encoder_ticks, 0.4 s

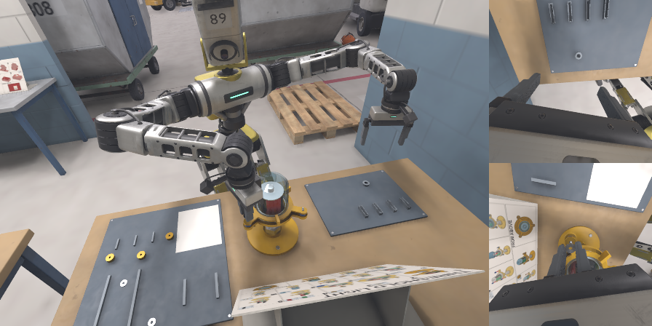R joints 111 41 -111 96 -75 82 -40, 468 -193 171, 0 0 -100, -100 -2 0, 19. L joints 111 60 -109 91 -79 89 -9, 466 347 178, 0 0 -100, -62 -79 0, 110. Torso joints 368. Base. Camera 850 -358 676, -71 33 -63, 49 87 -10
3316,2513,786,3140,1200,2983,1589,19,3314,2732,805,3086,1145,3064,1947,110,368,0,0,2048

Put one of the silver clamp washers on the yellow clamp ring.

3305,2511,762,3145,1190,2950,1592,0,3313,2732,804,3086,1144,3062,1948,110,370,0,0,2048
